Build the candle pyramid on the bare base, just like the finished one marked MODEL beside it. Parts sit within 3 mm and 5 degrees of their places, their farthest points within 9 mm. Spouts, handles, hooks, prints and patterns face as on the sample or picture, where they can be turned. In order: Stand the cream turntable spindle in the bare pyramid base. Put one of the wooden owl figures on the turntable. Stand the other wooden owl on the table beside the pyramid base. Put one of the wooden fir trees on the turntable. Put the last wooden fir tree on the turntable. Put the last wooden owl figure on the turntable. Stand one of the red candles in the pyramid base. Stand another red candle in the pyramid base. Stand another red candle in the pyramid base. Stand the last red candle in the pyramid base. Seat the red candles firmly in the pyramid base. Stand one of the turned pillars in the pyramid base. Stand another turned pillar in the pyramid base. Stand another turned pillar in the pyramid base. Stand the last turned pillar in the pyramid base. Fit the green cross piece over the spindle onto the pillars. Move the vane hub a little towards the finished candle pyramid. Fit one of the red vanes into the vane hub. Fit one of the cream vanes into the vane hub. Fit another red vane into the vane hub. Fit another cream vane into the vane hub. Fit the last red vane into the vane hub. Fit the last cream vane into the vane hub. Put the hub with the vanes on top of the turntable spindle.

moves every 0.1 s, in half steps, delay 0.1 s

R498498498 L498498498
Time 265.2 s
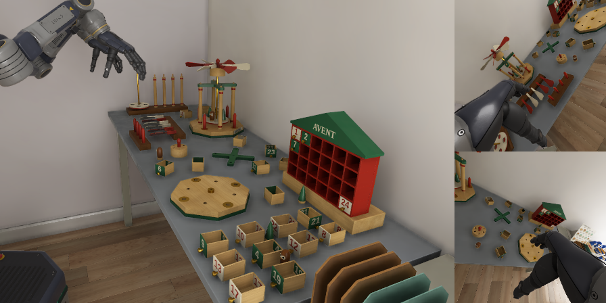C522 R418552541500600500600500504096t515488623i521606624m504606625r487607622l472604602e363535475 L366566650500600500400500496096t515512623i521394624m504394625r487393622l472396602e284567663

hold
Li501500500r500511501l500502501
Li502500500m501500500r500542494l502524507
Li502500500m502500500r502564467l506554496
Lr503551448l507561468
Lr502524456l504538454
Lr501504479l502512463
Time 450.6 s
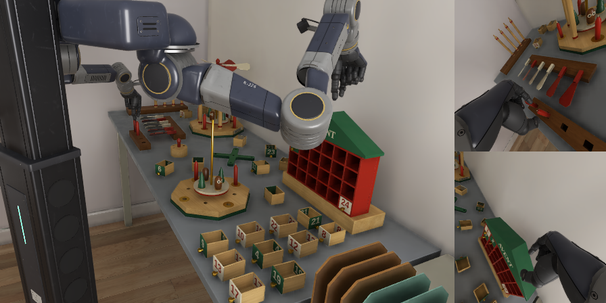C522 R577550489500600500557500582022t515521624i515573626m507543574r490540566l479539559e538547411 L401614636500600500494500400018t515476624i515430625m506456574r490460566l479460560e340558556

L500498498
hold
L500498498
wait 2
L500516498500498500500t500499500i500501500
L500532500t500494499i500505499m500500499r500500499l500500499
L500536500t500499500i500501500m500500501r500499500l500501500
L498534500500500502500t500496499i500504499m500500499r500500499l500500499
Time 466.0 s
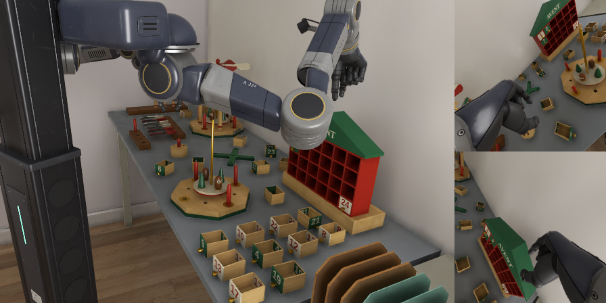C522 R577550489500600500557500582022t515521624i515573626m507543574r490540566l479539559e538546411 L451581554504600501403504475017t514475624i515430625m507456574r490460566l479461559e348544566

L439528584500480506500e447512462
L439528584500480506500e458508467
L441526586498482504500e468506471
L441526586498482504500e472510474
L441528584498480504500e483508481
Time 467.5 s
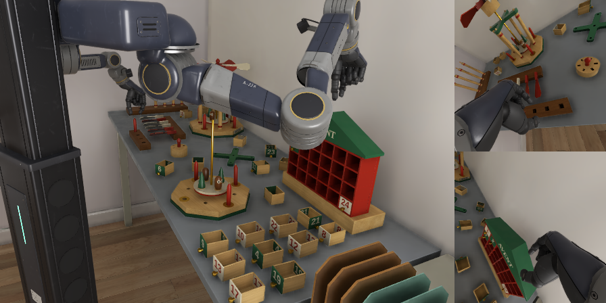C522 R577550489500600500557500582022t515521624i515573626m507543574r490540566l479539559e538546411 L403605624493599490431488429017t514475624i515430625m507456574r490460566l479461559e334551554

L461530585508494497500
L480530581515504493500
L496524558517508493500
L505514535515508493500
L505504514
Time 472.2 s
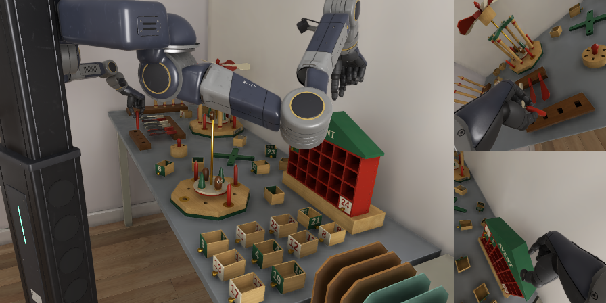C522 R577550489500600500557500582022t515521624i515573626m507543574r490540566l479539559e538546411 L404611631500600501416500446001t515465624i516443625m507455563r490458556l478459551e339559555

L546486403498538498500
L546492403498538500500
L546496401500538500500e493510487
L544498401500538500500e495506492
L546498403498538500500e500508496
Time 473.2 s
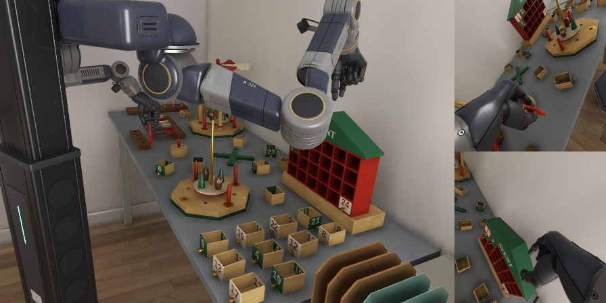C522 R577550489500600500557500582022t515521624i515573626m507543574r490540566l479539559e538546411 L429608578501600502401501514001t515465624i516443625m507455563r490458556l478459551e335563548

L546500403498538500500e528506524
L546498403498536500500e534506527
L546498403500536498500e542504529
L544500403500538498500
L544500401500538500500
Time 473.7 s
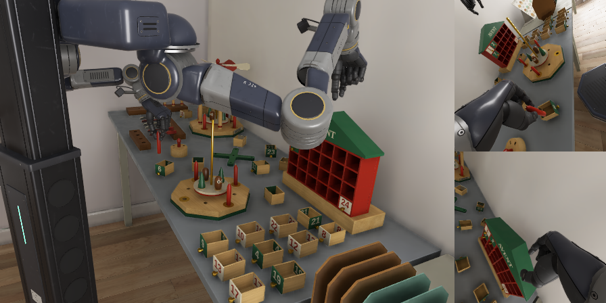C522 R577550489500600500557500582022t515521624i515573626m507543574r490540566l479539559e538546411 L442608551502600501412501548001t515465624i516443625m507455563r490458556l478459551e343564555

L544498403500536500500
L544498403500536500500e577502536
L546500403498538498500e588500535
L546504403498538498500
L543508405500536498500
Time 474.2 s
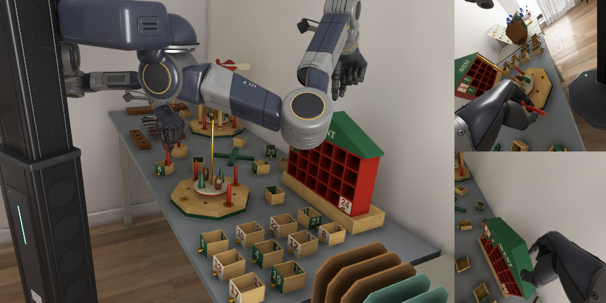C522 R577550489500600500557500582022t515521624i515573626m507543574r490540566l479539559e538546411 L455609524502600500435501576001t515465624i516443625m507455563r490458556l478459551e363565565

L543514405500536498500
L541520405500536500500
L541526409500534500500e607508490
L539528415500532498500e598508481
L529522432498526498500e576508480
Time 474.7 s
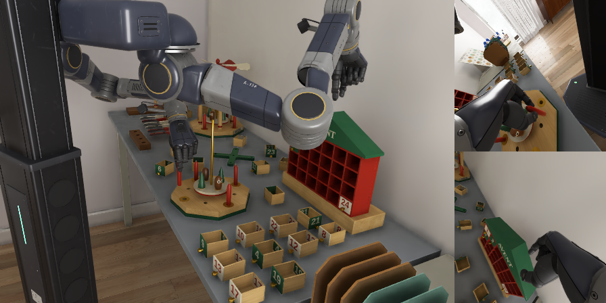C522 R577550489500600500557500582022t515521624i515573626m507543574r490540566l479539559e538546411 L468614499502600500464500593001t515465624i516443625m507455563r490458556l478459551e393568566

L518514453498518498500
L508508479
L500502494
hold
L496498500
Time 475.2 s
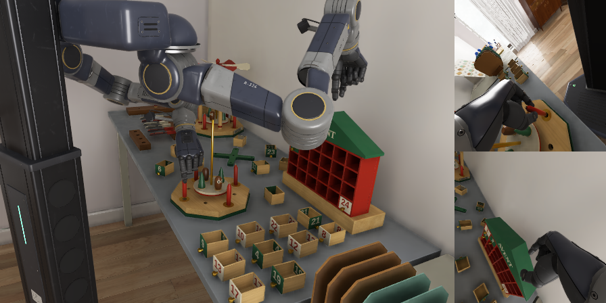C522 R577550489500600500557500582022t515521624i515573626m507543574r490540566l479539559e538546411 L472617490503600499475501597001t515465624i516443625m507455563r490458556l478459551e405569562

hold
L496502502
L496504502500500498500
L498508502
L498510500
L498510500
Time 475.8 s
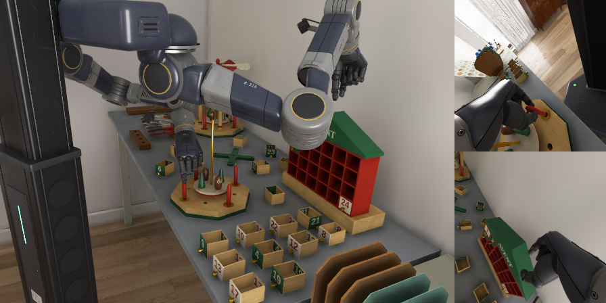C522 R577550489500600500557500582022t515521624i515573626m507543574r490540566l479539559e538546411 L472618491504600499475501597001t515465624i516443625m507455563r490458556l478459551e404570562

L496510500
hold
hold
L498510500t504478491i504519492r500499500
L498518502t505471487i505526488
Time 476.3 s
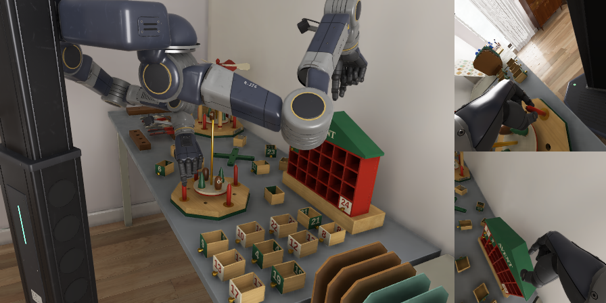C522 R577550489500600500557500582022t515521624i515573626m507543574r490540566l479539559e538546411 L471620491504600499475502597001t515465624i516443625m507455563r490458556l478459551e404571562

L496524502i504528486
L496528504i501529485
L496532504i504529486
L498528504t504472487i505529485
L498516504t504472487
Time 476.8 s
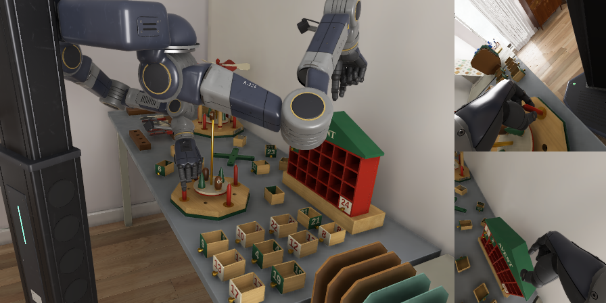C522 R577550489500600500557500582022t515521624i515573626m507543574r490540566l479539559e538546411 L471625491504600499475502597000t514464623i516443625m507455563r490457556l478459551e403574561

hold
hold
hold
L498504502
L498500500t503479492i504523490
Lt501493498i501508498
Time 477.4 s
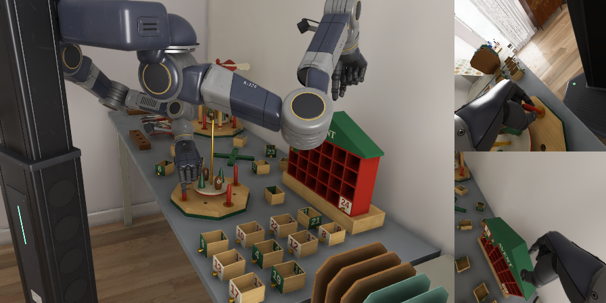C522 R577550489500600500557500582022t515521624i515573626m507543574r490540566l479539559e538546411 L471626491504600499475502597000t514464623i516442625m507455563r490457556l478459551e402574560

Lt500501500i500499500
Lt500502500i500498500
Lt500503500i500497500
Lt500503500i500498500
Li500498500
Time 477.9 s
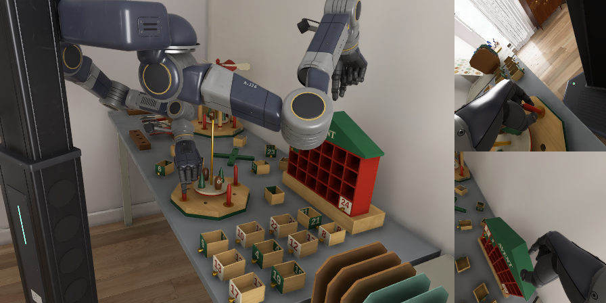C522 R577550489500600500557500582022t515521624i515573626m507543574r490540566l479539559e538546411 L471626491503600499475502597004t514467624i516439626m507455563r490457556l478459551e402574560

hold
L498494500t501503500i500496500m500500501r500500501l500500501
L498474500t501507500i500493499m500502504r500501502
L496452500i499494500m500501504r500502506l501502505e511476511
L494448500m499502508r500501504l500501503e509472515
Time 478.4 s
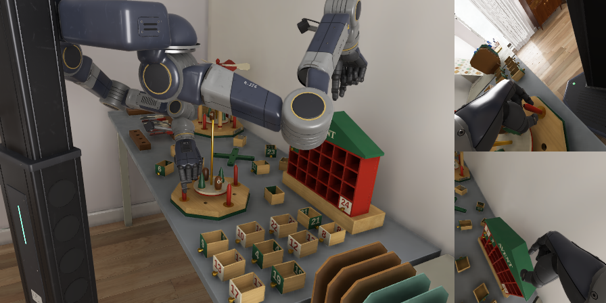C522 R577550489500600500557500582022t515521624i515573626m507543574r490540566l479539559e538546411 L471624491504600499475502597011t514471624i516435625m507456564r490457557l478459552e403573561

L496456500m499500506l501503504
L496474500m500500506r500500502l501502503
L496490500t501501501m500500502l501501503
L498498500m500500502r500500502
Lr500500502
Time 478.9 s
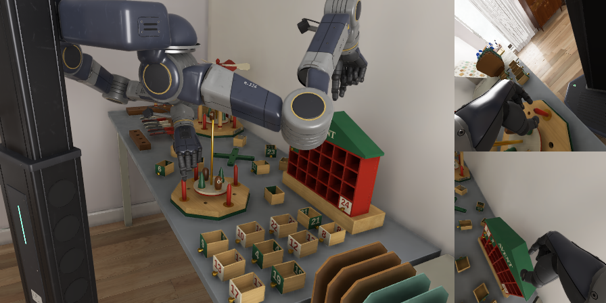C522 R577550489500600500557500582022t515521624i515573626m507543574r490540566l479539559e538546411 L471614491504600499475501597017t515475624i515430626m506457573r490459562l479462557e404569563

Lm500499501r500500502l500499501
hold
L496500500r500501501
Lr500501501l500500501
L496500500
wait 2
L502490496504502504500t500499500i500502500
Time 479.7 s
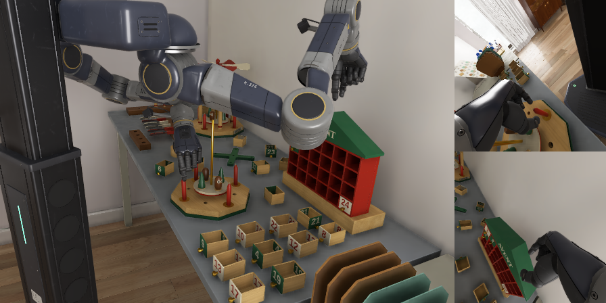C522 R577550489500600500557500582022t515521624i515573626m507543574r490540566l479539559e538546411 L471615491503600499475502597018t515476625i515431626m506456574r490460566l479461560e404569563

L507482492505502508500t500492498i501509498m500500499r500500499l500500499
L504486494504500506500t500497500i500503500m500500501r500500501l501500500
Lt500490498i501509498m500500499r500500499l500500499
Lt499501501i499497501m500500501r500500501l500500501
hold
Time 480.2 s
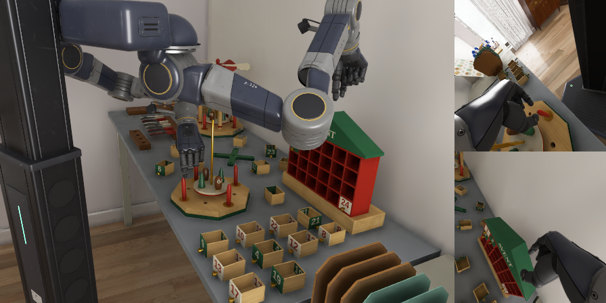C522 R577550489500600500557500582022t515521624i515573626m507543574r490540566l479539559e538546411 L472612490499600502475498597007t515469623i516438625m506456574r490460566l479461559e409566563

Lt500504501i499497501
L496510500500500498500t501496499i501505499m500500499r500500499l500500499
L496522500498498496500t500499500i500502500m499500500r499500500l500500499
L496524500t500499500
L496520502t500498500i500502500m500500501
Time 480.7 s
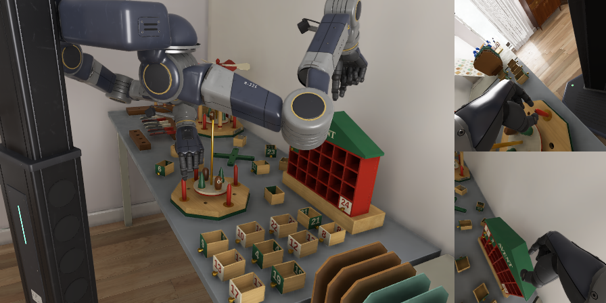C522 R577550489500600500557500582022t515521624i515573626m507543574r490540566l479539559e538546411 L472615490501600501474499597008t515470624i516437625m506456574r490460566l478461559e407568563

L496512502t500496500i500505500
L498506500t500496500r501500500
Lt500496500i501505500
Lt500496500i501505500
Lt500498499i501503499m500500499
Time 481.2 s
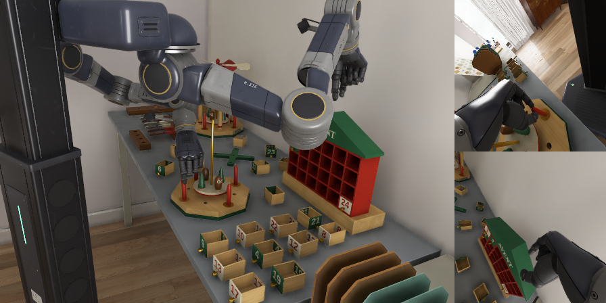C522 R577550489500600500557500582022t515521624i515573626m507543574r490540566l479539559e538546411 L472618491501600501474499597002t515466624i516442626m506456575r490460566l478461559e406570562

Lt501494498i501507497m500500497r500500498l501500499
Lt501489496i502511495r500500497l501499497
Li501510496m500500497
Li501510497m500500497r500500497l501500497
Lm500500497r500500497l500500498
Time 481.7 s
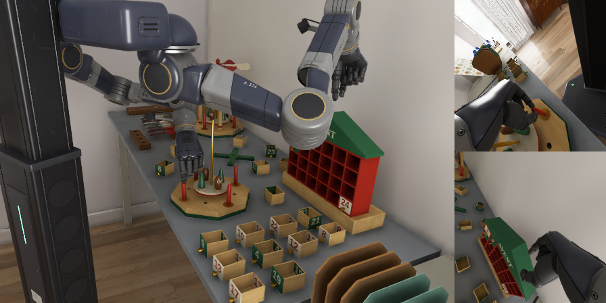C522 R577550489500600500557500582022t515521624i515573626m507543574r490540566l479539559e538546411 L472618491501600501474499597000t515465624i516443625m506456571r490460563l479460557e406570562

L496502500t501487496i502513496m500500497l500500498
L496512502t503478492i504521491m500500497r500500497l500500498
L496524504t503474489i505525488m500500497l500499498
L494534506t504473489m500500497r500500497l500499498e494508498
L494540506t503474489i505525487m500500497r499499498l500499498
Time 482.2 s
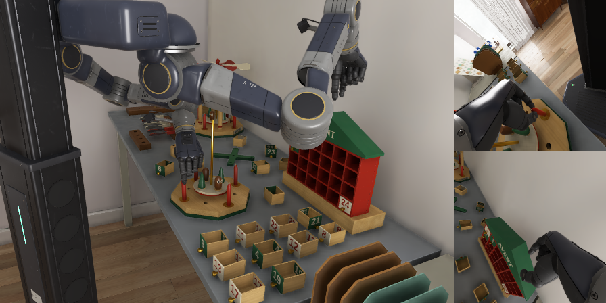C522 R577550489500600500557500582022t515521624i515573626m507543574r490540566l479539559e538546411 L471619491502600500474500597000t515465624i516444625m506456567r491460559l479460553e405570562

L496534506m500500497
Lt502479490i504521489m500499498r500499499l500499499
Lm500499498r500499499l500499499
Lt500506503i499495503m500501511r500501509l500502508
Lt500506502i499498502
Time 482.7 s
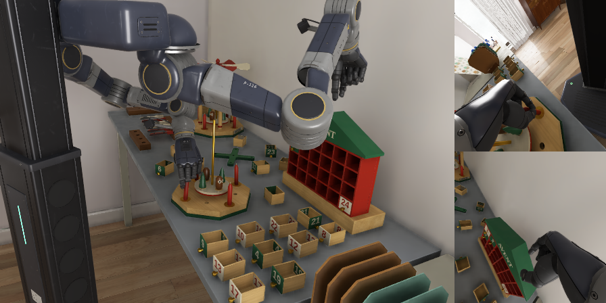C522 R577550489500600500557500582022t515521624i515573626m507543574r490540566l479539559e538546411 L471624491501600501474499597000t515459622i517450623m507455563r490459557l478458551e404572561

Li499499502
Lt500493499i500503499m500499502r500499502
Lt501482494i502513493m500500498r500499498l501499498
Lt503472489i505523487m500500497r500500497
Lt503474488i505524487m500500497r500500497l501499497
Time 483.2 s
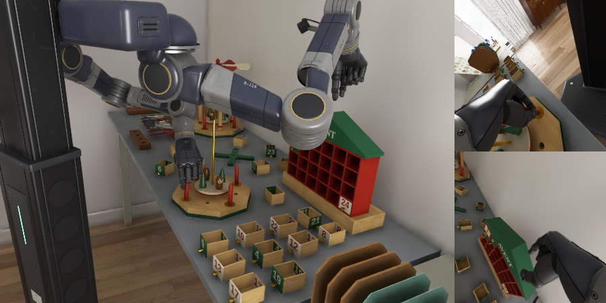C522 R577550489500600500557500582022t515521624i515573626m507543574r490540566l479539559e538546411 L471624491501600501474499597000t515459623i517449624m507457573r490459565l479460558e404572561

Lm500500497r500500497l501500498
L494494498t503479490i504520489
L490482495t502493496i501507496m500500501r500500501l500500501
L490468495t501509500i499490500m500500504l500500502
L496456498t501515501i498485501r500500502
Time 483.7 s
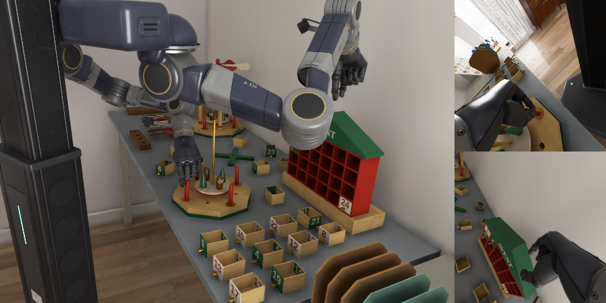C522 R577550489500600500557500582022t515521624i515573626m507543574r490540566l479539559e538546411 L470621491501600501474499597000t514458623i517449624m507457571r490460563l479460557e404571562

L498452500r500500502l500500502
L498456500r500500502
L498468500t500503501r500500502l500501501
Ll500501501
hold
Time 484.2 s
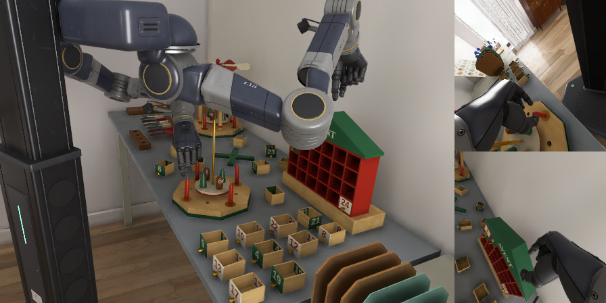C522 R577550489500600500557500582022t515521624i515573626m507543574r490540566l479539559e538546411 L470611491501600501474499597012t515473624i515434625m507456574r490460566l479460559e405567564

hold
L494500526e483494509
L492500556e465492515
L496500580e457494515
L505498595498498498500e461492513
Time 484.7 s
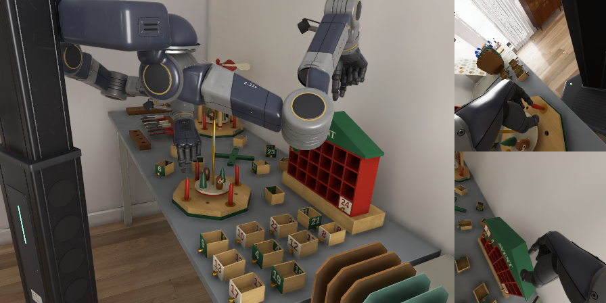C522 R577550489500600500557500582022t515521624i515573626m507543574r490540566l479539559e538546411 L469611499501600501474499597013t515473625i515434625m507456574r490460566l479461560e402566565

L525498594
L545500588
L567500571500500498500
L582500554500498498500e563482491
L592500533500498498500e579476484
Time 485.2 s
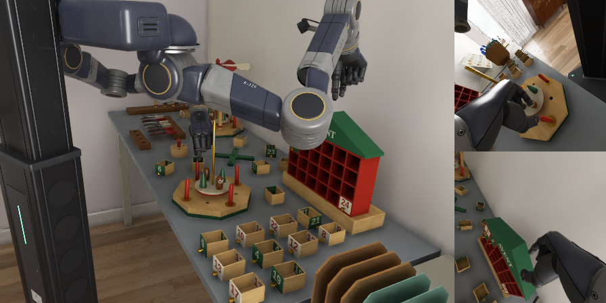C522 R577550489500600500557500582022t515521624i515573626m507543574r490540566l479539559e538546411 L482611522502600499473501596013t515473625i515434625m507456574r490460566l479461560e401564567

L597498512500498498500e588478473
L595500487500498498500e591484461
L587500471e582484456
L565500467
L542500473
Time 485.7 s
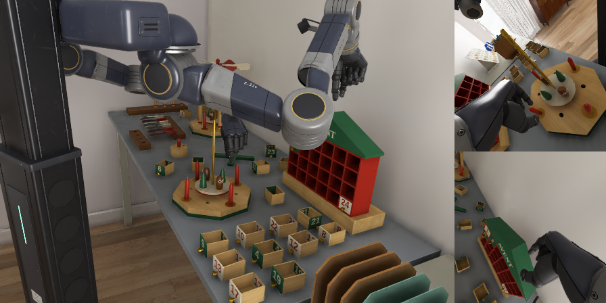C522 R577550489500600500557500582022t515521624i515573626m507543574r490540566l479539559e538546411 L507611522503600499472502596013t515473625i515434625m507456574r490460566l479461560e424559558

L519500487
L502498496
hold
L496500500500500498500
hold
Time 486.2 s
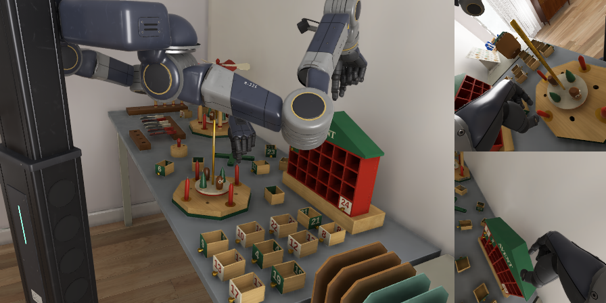C522 R577550489500600500557500582022t515521624i515573626m507543574r490540566l479539559e538546411 L511611519503600499472502596013t515473625i515434625m507456574r490460566l479461560e430558554

Lt500499500
L498510500t500494499i500504499r500500499l500500499
L500524500t500498500i500502500r499500500l501500500
L500526500500498498500t500496499i500503499r500500499
L498520500t500498500i500501500r500500501
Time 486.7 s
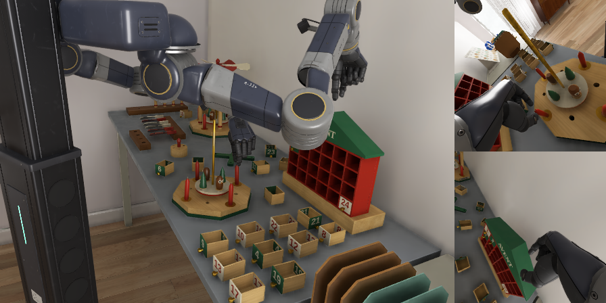C522 R577550489500600500557500582022t515521624i515573626m507543574r490540566l479539559e538546411 L512615519504600499472502596008t515470624i515436625m507457574r490460566l479461559e430559554

L496512500t500496500i500503500
L498506500i500502501
Lt500497500i500503500
Lt500496500i501504500
Li501505500
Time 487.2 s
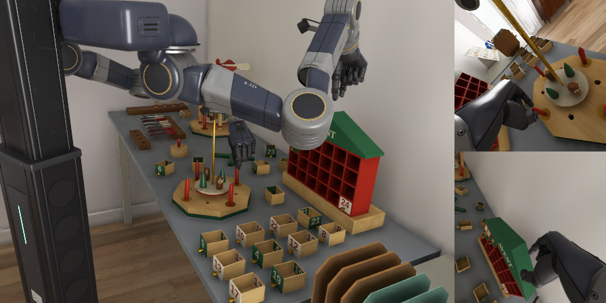C522 R577550489500600500557500582022t515521624i515573626m507543574r490540566l479539559e538546411 L512618519505600499471502596002t515465624i516440625m507457574r490460566l479461560e430561553

Lt500498500
Lt500499500i499500500
Lt500495498i500504498r500500499l500500499
Lt501490497i501508497m500500497r500500497l500500498
Lt501488496i502510496l500500497
L496500500t501487495i502512495m500500497r500500497
L494508500t503479491i504520491m500500497r500500497l501500497
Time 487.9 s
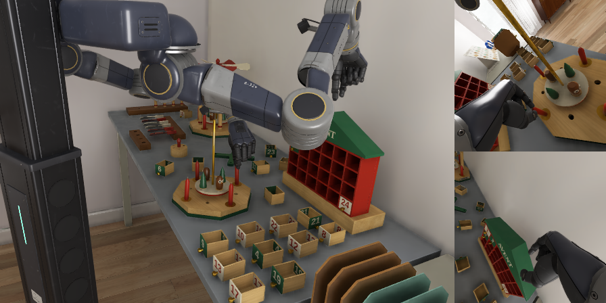C522 R577550489500600500557500582022t515521624i515573626m507543574r490540566l479539559e538546411 L512618519505600499471502596000t515463624i516443625m507456572r490460564l479461558e430561553

L494516500t503475489i504524489m500500497r500500497
L494524500i505524489m500500497r500500497l501499498
L492532499m500500497r500500497l500500498
L494532502t503475489i504524488m500500497l500500498
Lm500500497r500499497l500500498
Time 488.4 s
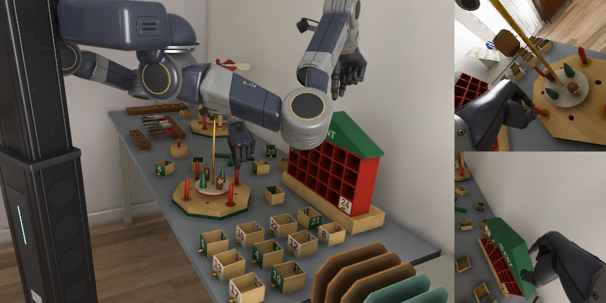C522 R576549488500600500557500582022t515521624i515573626m507543574r490540566l479539559e538546411 L512618519506600499471503596000t515461623i516443625m507456567r490460560l479460554e429562553

L496528506
Lm500499498l500499499
Lt503477490i504523489m500499498r499499499l500499499
L496522504t503480492i503521491
L498516504500502500500t502481493i503519492r500499499l500499499
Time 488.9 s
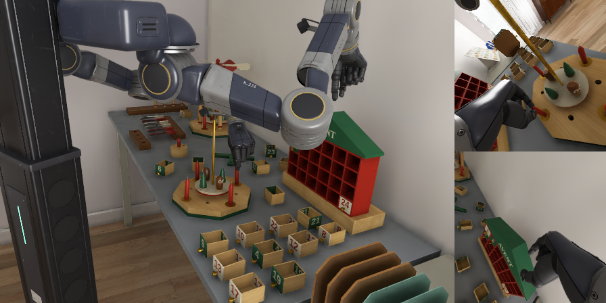C522 R577550489500600500557500582022t515521624i515573626m507543574r490540566l479539559e538546411 L512619519505600499471503596000t515461623i516443624m507455563r490459557l479460552e429562552

L502512504t502483493i503518493r500499499
L502508502t502484494i503517493r500498499l500499499e506494498
L500508502
Li503516494
L498508502t502485494
